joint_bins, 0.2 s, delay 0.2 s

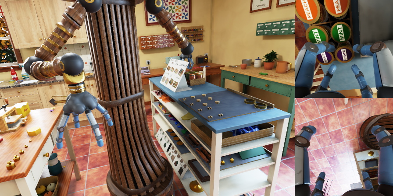R joints -62 -48 69 122 45 -98 -81, 375 -506 156, 0 0 -100, 0 100 0, 195, tips 0 -110 179, 109 0 179, 0 109 179, -109 0 179. L joints 72 40 57 80 -33 -101 -32, -109 871 155, 0 0 -100, 14 -99 0, 77, tips 0 48 179, 49 0 179, 0 -48 179, -48 0 179. Torso joints 643. Base. Camera 1030 -733 505, -71 62 -33, 68 73 -9

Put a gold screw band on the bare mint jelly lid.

128 128 128 128 128 128 128 255 128 128 128 128 128 128 128 128 128 128 128 128 99 117 138 148 133 121 142 102 128 128 128 128 128 128 128 128 128 128 128 128 129 128 128 128
